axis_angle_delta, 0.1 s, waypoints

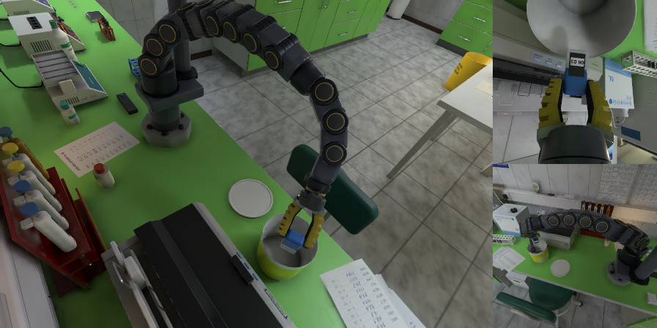R 583 0 189, 30 -58 -76, 88 47 -1, 33. Camera 652 -254 644, -44 47 -76, 62 78 12

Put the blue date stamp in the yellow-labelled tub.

position: 0.2 0.0 -1.9; rotation: -0.45 -0.35 -0.82 1.0; gripper: 0.3
